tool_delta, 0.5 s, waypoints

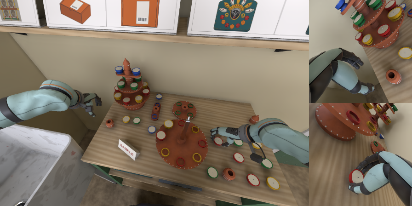R 276 506 230, 0 100 0, -73 0 68, 32, tips 13 16 104, 18 61 105, 3 61 105. L -264 406 336, 0 100 0, -5 0 -100, 49, tips 13 -9 104, 18 -70 106, 3 -70 105. Base. Camera 1290, -1 74 67, 100 1 0

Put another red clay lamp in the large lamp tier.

R517537428500500500485t501510498i500493499m501496499 L500500500500500500499t500500500i500501500m500501500 B500500500
